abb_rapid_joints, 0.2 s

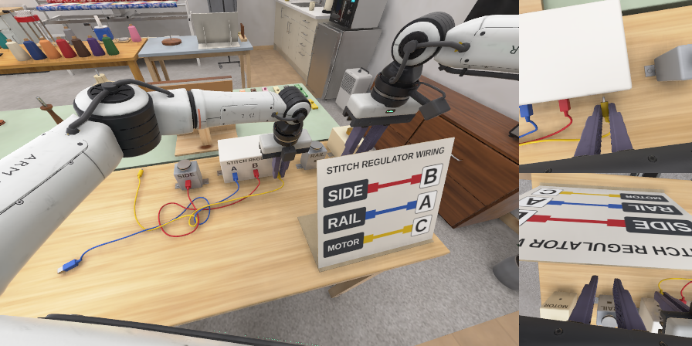R joints 114 36 -113 88 -73 79 -146, 530 -197 1014, 8 1 -100, -24 97 0, 28. L joints 90 1 -101 62 -93 79 81, 557 -11 894, 14 4 -99, 31 -95 0, 13. Torso joints 380. Base. Head 6 48. Camera 148 8 1347, 66 7 -74, 11 -99 0
T_ROB_R: MoveAbsJ [113.9,35.6,-112.9,87.8,-72.9,79.2,-146.5], vmax, fine, tool0;
T_ROB_R: g_MoveTo 27.9;
T_ROB_L: MoveAbsJ [89.8,1.1,-100.9,62.4,-93.5,78.6,80.9], vmax, fine, tool0;
T_ROB_L: g_MoveTo 12.7;
Set_torso [379.8];
Set_base [0.0,0.0,0.0];
Set_head [6.1,48.1];

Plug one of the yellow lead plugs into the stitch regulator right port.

T_ROB_L: MoveAbsJ [89.8,1.0,-100.8,61.9,-93.4,78.6,80.4], vmax, fine, tool0;
T_ROB_L: g_MoveTo 0.0;
